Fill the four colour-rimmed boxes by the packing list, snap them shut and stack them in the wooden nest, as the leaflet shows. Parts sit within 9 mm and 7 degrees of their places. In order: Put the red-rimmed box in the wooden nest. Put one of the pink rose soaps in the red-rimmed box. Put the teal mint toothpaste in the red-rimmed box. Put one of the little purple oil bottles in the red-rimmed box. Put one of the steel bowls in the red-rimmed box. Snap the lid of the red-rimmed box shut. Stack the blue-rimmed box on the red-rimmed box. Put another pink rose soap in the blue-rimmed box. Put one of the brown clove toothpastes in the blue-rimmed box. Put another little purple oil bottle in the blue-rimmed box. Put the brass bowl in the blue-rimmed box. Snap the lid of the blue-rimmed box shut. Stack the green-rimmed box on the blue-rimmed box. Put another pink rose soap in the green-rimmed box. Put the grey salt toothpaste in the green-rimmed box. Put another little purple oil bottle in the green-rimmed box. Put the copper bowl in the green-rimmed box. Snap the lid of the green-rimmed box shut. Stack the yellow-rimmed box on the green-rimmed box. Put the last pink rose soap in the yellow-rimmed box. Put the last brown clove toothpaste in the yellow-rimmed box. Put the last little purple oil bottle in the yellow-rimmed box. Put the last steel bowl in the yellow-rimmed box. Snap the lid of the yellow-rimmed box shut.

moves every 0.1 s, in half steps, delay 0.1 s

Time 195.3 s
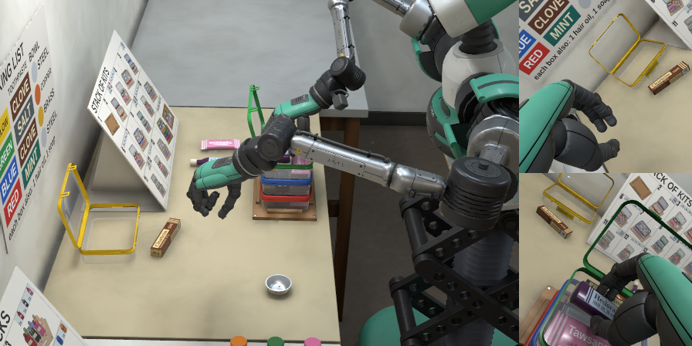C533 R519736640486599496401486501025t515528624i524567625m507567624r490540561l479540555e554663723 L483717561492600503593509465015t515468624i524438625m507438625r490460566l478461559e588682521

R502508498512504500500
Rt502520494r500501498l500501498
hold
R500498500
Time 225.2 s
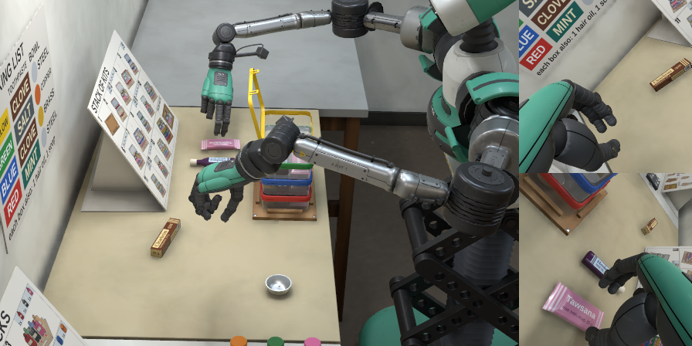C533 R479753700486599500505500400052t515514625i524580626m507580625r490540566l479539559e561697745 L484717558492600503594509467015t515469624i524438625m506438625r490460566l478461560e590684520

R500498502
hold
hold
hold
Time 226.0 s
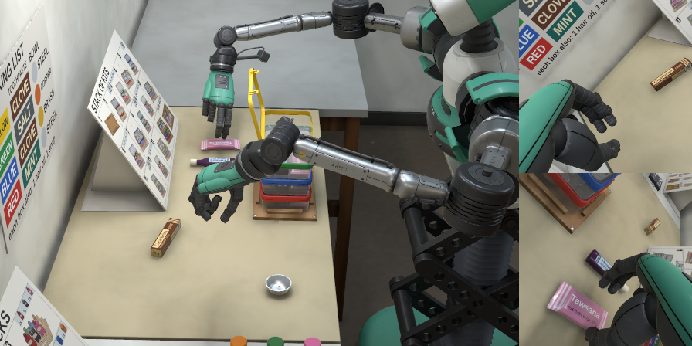C533 R480756701486599499506500400052t515514625i524580626m507580625r490540566l479539559e562698746 L484717558492600503594509467015t515469624i524438625m506438625r490460566l478461560e590684520

R500530500
R500534500
R500532500
R500524500t500504500i500497500m500497500
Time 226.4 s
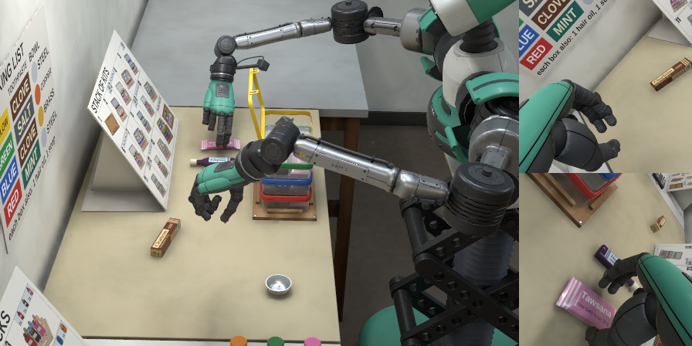C533 R480763701486599499506499400052t515514625i524580626m507580625r490540566l479539559e562701745 L484717558492600503594509467015t515469624i524438625m506438625r490460566l478461560e590684520

R500514498t500509500i500491500m500492500
R500508500t500502500i500499500m500498500
Rt501507499i500497499m500497499r500501499l500501499
Rt501514497i499494499m500494498r500500498l501501498
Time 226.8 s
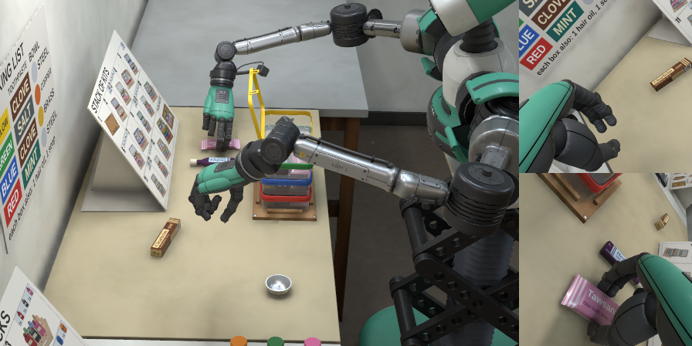C533 R480766701486599498506499400042t515519625i524576626m507576625r490540566l479539559e561703744 L484717558492600503594509467015t515469624i524438625m506438625r490460566l478461560e590684520

Rt502522495i499489498m499489497r500500497l501500497
Ri499489498r500500497l501500497
R502496500t501520495i499489498r500500497
R502484500m500490498r500500497l500500498
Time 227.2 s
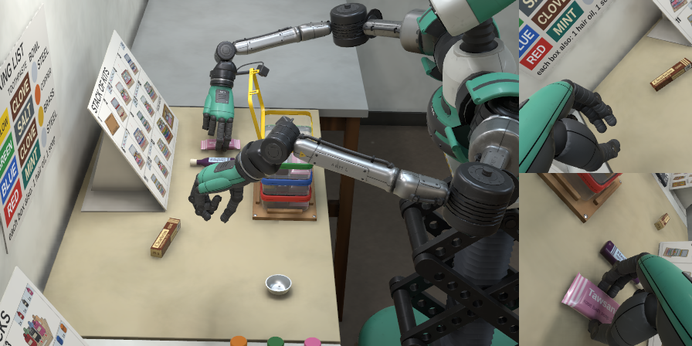C533 R480766701486599498506499400037t515522624i523574625m506574625r490540562l479539556e561703744 L484717558492600503594509467015t515469624i524438625m506438625r490460566l478461560e590684520

R500468500i499489498r500500497l500500498
R500446498500506500500t502520495r500500497l500500498e506472512
R502428498500514500500e514462522
R502410500500524502500r499501498l500501498
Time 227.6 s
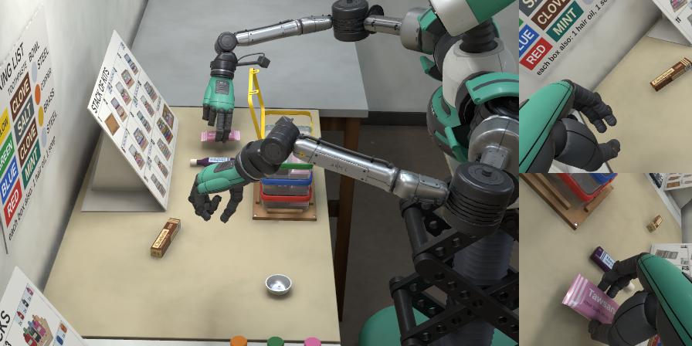C533 R480757701486599499503500400036t515522624i523574625m506573625r491540559l479539553e562700746 L484717558492600503594509467015t515469624i524438625m506438625r490460566l478461560e590684520

R502402498500532500500
R502396498500538500500
R508396498500538500500r500501499l500501499
R518398498500536500500e532456526
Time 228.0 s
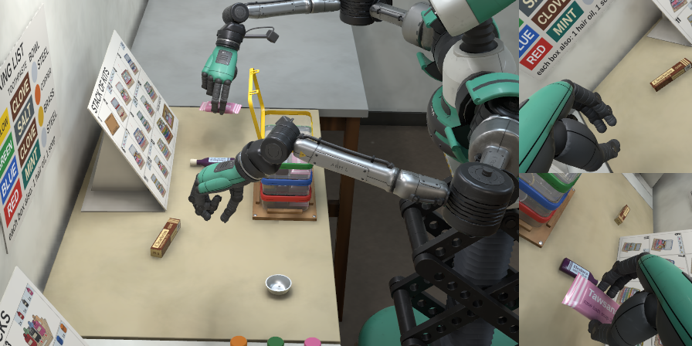C533 R481736701486599503479500402036t515522624i523574625m506573625r490541557l479541552e567691752 L484717558492600503594509467015t515469624i524438625m506438625r490460566l478461560e590684520

R530404498500536500500e538456528 Le500492502
R554420498500538500500r500502499
R576438498500538500500
R592464498500538500500
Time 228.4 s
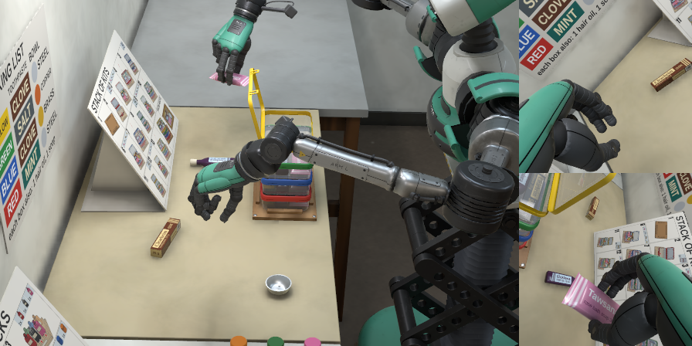C533 R490717700486599507453500412036t515522624i523574625m506573625r490542556l478541551e576683758 L484717558492600503594509467015t515469624i524438625m506438625r490460566l478461560e590683520

R598482494500536500500
R598494480500536500500
R592498462500538498500
R576500438500538498500
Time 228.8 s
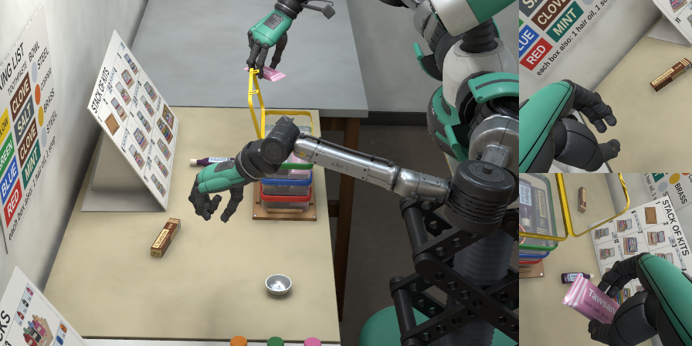C533 R510714698488599511430499428036t515522624i523574625m506573625r490543556l478541551e591683766 L484717558492600503594509467015t515469624i524438625m506438625r490460566l478461560e590683520

R556500418500536498500e470476482
R536500404500536498500e436460466
R522498398500538500500
R512500396500538500500
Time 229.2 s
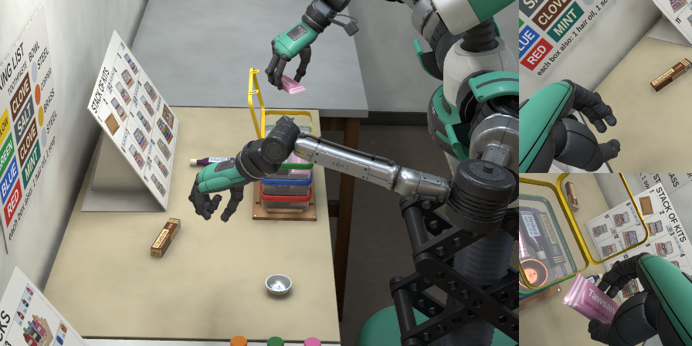C533 R522714680492599514414500450036t515522624i523574625m506573625r490543556l478541551e586679764 L484717558492600503594509467015t515469624i524438625m506438625r490460566l478461560e590683520

R502498396500538500500
R500500396500538500500e406450392
R500502396500536500500e420450380
R500504400500536500500
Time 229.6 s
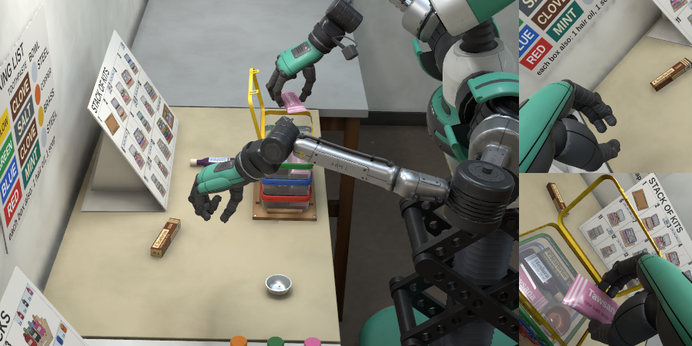C533 R522714655497599517402500479036t515522624i523574625m506573625r490543556l478541551e561666738 L484717558492600503594509467015t515469624i524438625m506438625r490460566l478461560e590683520

R500508408500534502500
R500520432500528502500
R500528458500520500500
R500518482500510500500
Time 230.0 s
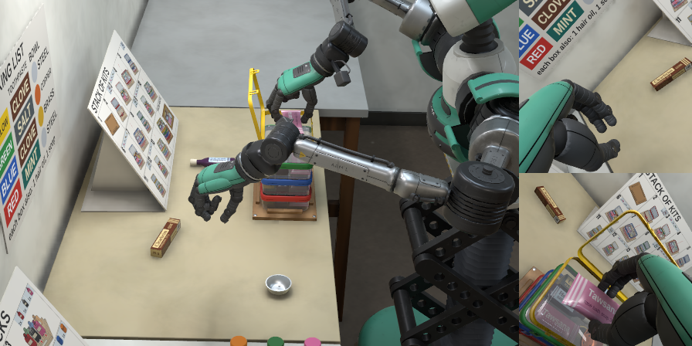C533 R522717641500598517400500499036t515522624i523574625m506573625r490543556l478541551e553663721 L484717558492600503594509467015t515469624i524438625m506438625r490460566l478461560e590684520

R500506496
hold
hold
R498512504
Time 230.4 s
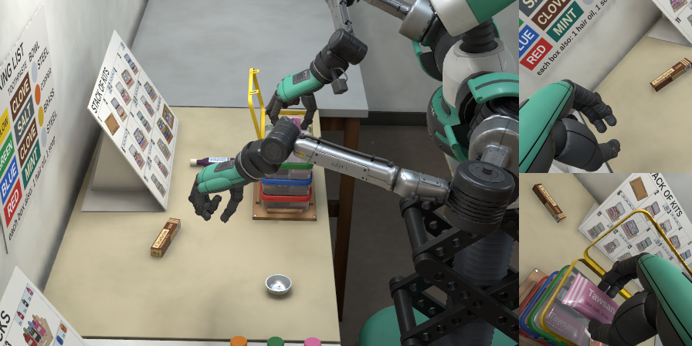C533 R522719640500598517400500501036t515522624i523574625m506573625r490543556l478541551e551664717 L484717558492600503594509467015t515469624i524438625m506438625r490460566l478461560e590684520

R498524506
R498530506502498500500
R498532504
R500530500
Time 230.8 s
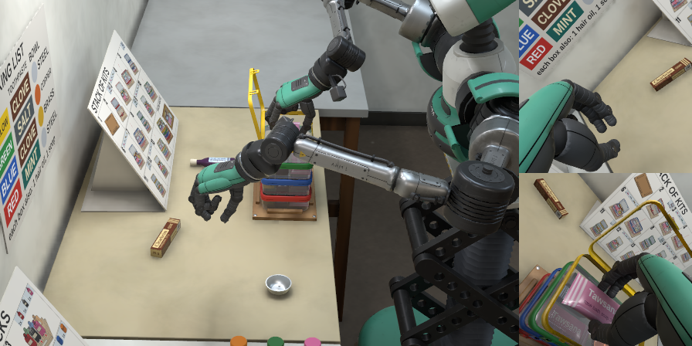C533 R522724641500598518400500500036t515522624i523574625m506573625r490543556l478541551e551666718 L484717558492600503594509467015t515469624i524438625m506438625r490460566l478461560e590684520

R502528500e498504498
R502522500
R500514500t501515497i499492499m500493498
Rt500505499i500497499m500497499
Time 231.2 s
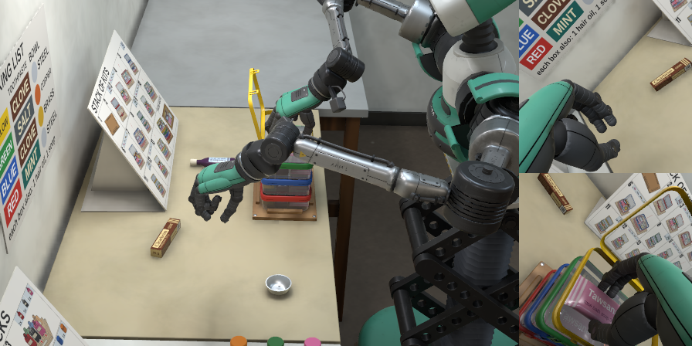C533 R522730641500598518400500500036t515522624i523574625m506573625r490543556l478541551e550668717 L484717558492600503594509467015t515469624i524438625m506438625r490460566l478461560e590684520

Rt500499500i500501500m500501500
Rt500499500m500501500
Rt500499500i500502500m500502500
hold
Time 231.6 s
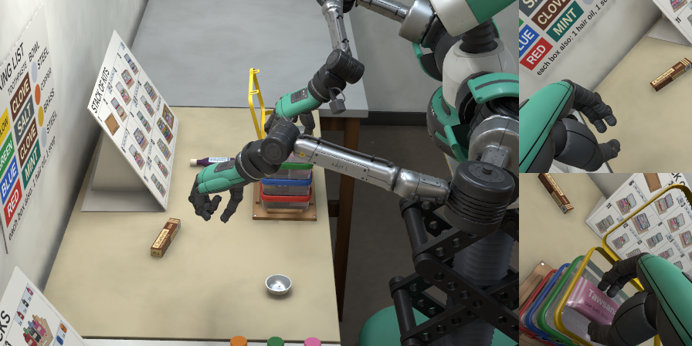C533 R522730641500598518400500500040t515520624i524575625m506575625r490543556l478541551e550668717 L484717558492600503594509467015t515469624i524438625m506438625r490460566l478461560e590684520

R500500500498502498500t500501500i499500500m500499500
R502496502492502488500i500498500
R502492502486500474500m500499500
R504490504484500468500
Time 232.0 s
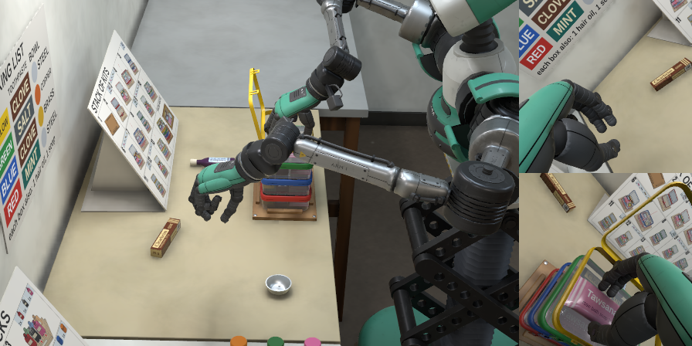C533 R522730641506599514400506501040t515520624i523575625m506575625r490543556l478541551e550669718 L484717558492600503594509467015t515469624i524438625m506438625r490460566l478461560e590684520

R504492504484502468500t500501500i500498500m500497500r500497510l501498509
R504494504484504474500t501504500m500498500l501498508
R504496502484504478500t501511498i500496500m500495499r500499505l500499504
R504498502490502482500t500503500m500497500r500500502l500500502
